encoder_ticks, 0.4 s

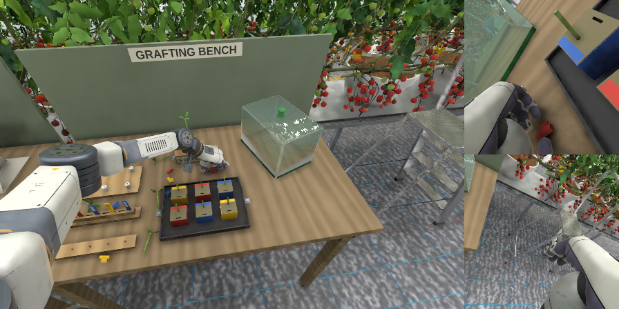R joints 51 116 -38 111 108 -62 5, 393 -517 411, 0 0 -100, 100 0 0, 96, tips 15 -12 123, 21 106 124, 4 106 125, -13 107 122, -28 104 102. L joints 64 37 -89 56 112 -38 -69, 664 237 3, 15 8 -99, -40 92 1, 16, tips 17 -25 107, 17 -69 108, 6 -43 74, -10 -40 66, -22 -39 60. Torso joints 770. Base. Head 15 45. Camera 129 21 664, 68 18 -71, 26 -97 0
2632,3366,1619,3309,3278,1340,2100,96,15,-12,123,21,106,124,4,106,125,-13,107,122,-28,104,102,2779,2467,1038,2690,3322,1615,1267,16,17,-25,107,17,-69,108,6,-43,74,-10,-40,66,-22,-39,60,770,0,0,2048,2216,2559

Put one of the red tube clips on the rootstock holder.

2632,3366,1618,3310,3276,1341,2101,96,15,-12,123,21,106,124,4,106,125,-13,107,122,-28,104,102,2774,2457,1033,2669,3339,1621,1246,15,17,-27,107,17,-67,108,6,-44,74,-10,-40,66,-21,-39,60,770,0,0,2048,2216,2559
